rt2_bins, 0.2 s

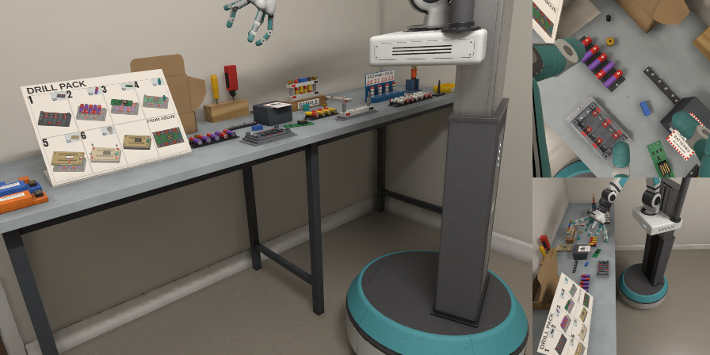R 597 187 1181, 61 21 -77, -28 -85 -45, 99, tips 0 -58 147, 113 -37 129, 34 46 147, -34 46 147, -113 -37 129. Base. Camera -256 1340 1183, 54 -77 -34, -83 -55 -8

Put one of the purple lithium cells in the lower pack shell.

0 128 128 128 128 128 128 95 128 128 128 128 128 128 128 128 128 128 128 128 128 128 128 147 107 128
